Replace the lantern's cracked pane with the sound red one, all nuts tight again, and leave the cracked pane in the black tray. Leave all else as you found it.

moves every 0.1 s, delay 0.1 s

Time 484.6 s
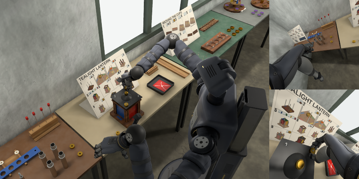C545 R483775533499600500460499592018t515529625i524561626m506562625r490543556l478542551e552712568 L472734390500600500597500474096t515512623i521394624m504394625r487393622l472396602e515745334

R500501501500555499500t502514496m500496498e470480461
R501500501500555499500i499496499e475481462
R501500501500552500500e480487467
R500500501499543500500
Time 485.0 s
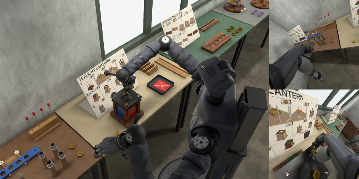C545 R483775533500600501538499593017t514529624i524561625m506562625r490543556l478542550e539706552 L472735390500600500597500474096t515512623i521394624m504394625r487393622l472396602e515745334

R500500501499531500500e490503488
R501500501499516500500
hold
R501500501499501500500
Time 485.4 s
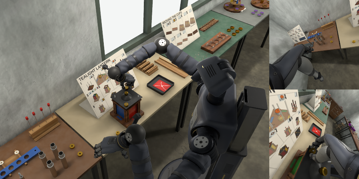C545 R483775533500600501569499572017t513529624i524560625m506562625r490543556l478542550e534706546 L472734391500600500597500474096t515512623i521394624m504394625r487393622l472396602e515745334

Rt504514496m500495498
Rt503510498i500497499m500497499
R500500501499497500500t501503500i500499500m500499500
R500500501499492500500t500499500i500501500m500501500
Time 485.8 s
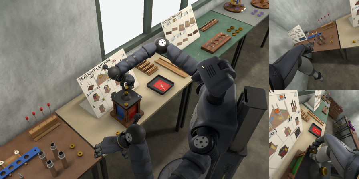C545 R483775533500600501569499572017t514529624i524560625m506562625r490543556l478542550e534706546 L472734390500600500597500474096t515512623i521394624m504394625r487393622l472396602e515745334

R501501501499482500500t500498500i500503500m500503500
R501501500499472499500t500497500i500504500m500504500
R501500500499460499500t500498499i500504500m500504500e515489513
R500500500499451500500
